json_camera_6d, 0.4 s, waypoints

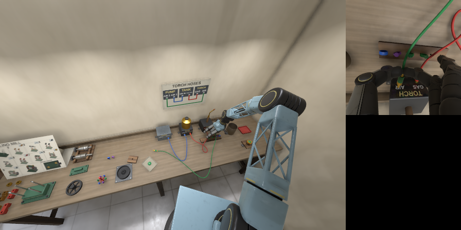R 419 179 1165, -14 63 76, -95 13 -29, 0, tips 0 -14 159, 30 95 176, 0 8 161, -30 94 176. Base. Head 15 45. Camera 1814, 0 -71 -71
{"arm": {"position": [0.419, 0.179, 1.165], "rotation": [0.279, 0.767, -0.578, -0.949, 0.130, -0.286], "gripper": 0.000, "thumb": [0.000, -0.014, 0.159], "index": [0.030, 0.095, 0.176], "middle": [0.000, 0.008, 0.161], "ring": [-0.030, 0.094, 0.176]}, "base": [0.000, 0.000, 0.000], "head": [0.268, 0.784]}

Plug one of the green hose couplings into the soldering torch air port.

{"arm": {"position": [0.419, 0.183, 1.168], "rotation": [0.326, 0.731, -0.600, -0.927, 0.122, -0.355], "gripper": 0.000, "thumb": [0.000, -0.007, 0.155], "index": [0.030, 0.095, 0.176], "middle": [0.000, -0.002, 0.155], "ring": [-0.030, 0.094, 0.176]}, "base": [0.000, 0.000, 0.000], "head": [0.268, 0.785]}
